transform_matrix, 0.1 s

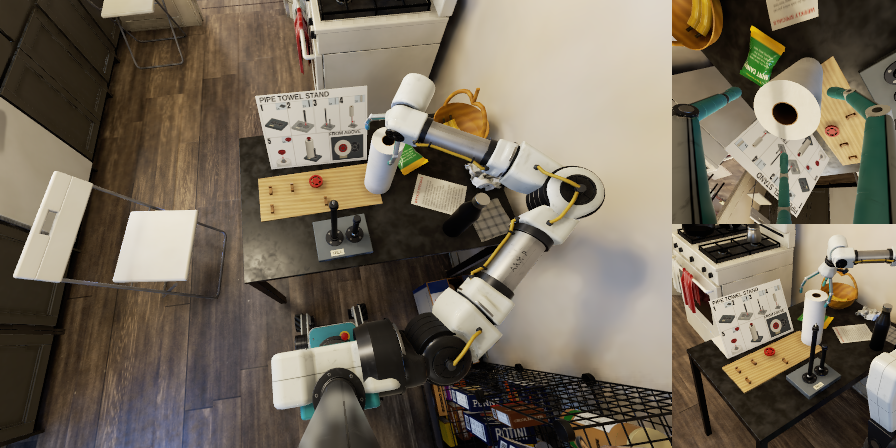R 665 -280 301, 34 -4 -94, -36 92 -17, 143, tips 0 -78 200, 68 39 200, -67 39 200. Camera 88 -17 1075, 37 -5 -93, -15 -99 0
matrix: -0.869 -0.360 0.338 0.665 -0.395 0.918 -0.040 -0.280 -0.296 -0.169 -0.940 0.301; gripper: 0.143; thumb: 0.000 -0.078 0.200; index: 0.068 0.039 0.200; middle: -0.067 0.039 0.200

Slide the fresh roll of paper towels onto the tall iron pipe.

matrix: -0.869 -0.360 0.339 0.665 -0.395 0.918 -0.039 -0.280 -0.297 -0.168 -0.940 0.273; index: 0.067 0.040 0.199; middle: -0.068 0.039 0.200
